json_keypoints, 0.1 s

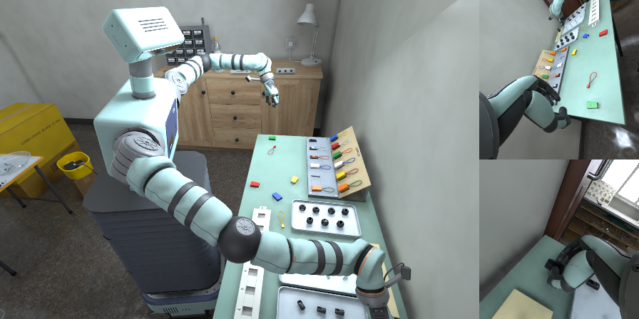R 631 -551 5, 34 -12 -93, -26 -97 3, 6, tips 15 25 91, 15 50 92, 5 37 59. L 503 358 161, 0 0 -100, -50 87 0, 7, tips 14 -25 91, 15 -54 92, 5 -36 62. Base. Camera 326 -705 688, 0 79 -62, 100 -5 -6
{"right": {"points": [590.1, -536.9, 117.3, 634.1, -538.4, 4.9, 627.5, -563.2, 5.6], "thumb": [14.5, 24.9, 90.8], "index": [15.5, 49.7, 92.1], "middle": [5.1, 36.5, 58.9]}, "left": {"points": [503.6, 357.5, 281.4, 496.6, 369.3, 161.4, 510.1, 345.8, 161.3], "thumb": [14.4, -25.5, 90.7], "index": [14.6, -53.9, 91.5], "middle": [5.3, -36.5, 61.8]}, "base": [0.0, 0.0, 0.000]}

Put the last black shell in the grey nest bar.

{"right": {"points": [590.2, -537.0, 116.9, 633.5, -541.2, 4.6, 628.3, -560.5, 5.1], "thumb": [14.6, 28.1, 89.9], "index": [16.0, 46.1, 90.5], "middle": [5.1, 36.5, 57.4]}, "left": {"points": [503.6, 357.2, 281.5, 496.6, 369.0, 161.5, 510.1, 345.5, 161.5], "thumb": [14.5, -25.0, 90.0], "index": [14.4, -53.8, 91.4], "middle": [5.2, -36.6, 61.1]}, "base": [0.0, 0.1, 0.000]}
